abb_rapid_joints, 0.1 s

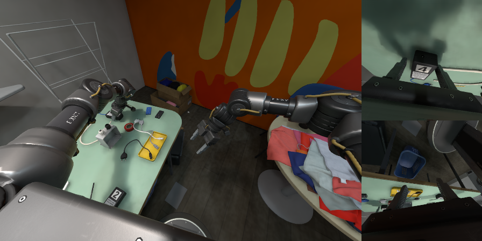R joints 91 13 -104 93 -51 22 53, 467 25 100, -28 45 -85, -85 -52 0, 74. L joints 86 28 -137 35 -64 5 -164, 625 610 21, 0 53 -85, -100 1 0, 74. Torso joints 765. Base. Head 14 46. Camera 128 20 613, 68 17 -72, 24 -97 0
T_ROB_R: MoveAbsJ [91.4,13.2,-104.2,92.7,-51.0,21.7,53.0], vmax, fine, tool0;
T_ROB_R: g_MoveTo 73.7;
T_ROB_L: MoveAbsJ [86.1,28.4,-136.6,35.3,-64.4,4.8,-163.9], vmax, fine, tool0;
T_ROB_L: g_MoveTo 73.5;
Set_torso [765.5];
Set_base [0.0,0.0,0.0];
Set_head [14.0,45.9];

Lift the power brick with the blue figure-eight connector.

T_ROB_L: MoveAbsJ [86.3,28.8,-136.6,36.2,-64.1,4.3,-164.0], vmax, fine, tool0;
T_ROB_L: g_MoveTo 33.5;
Set_base [0.1,0.0,0.0];
Set_head [13.9,45.9];
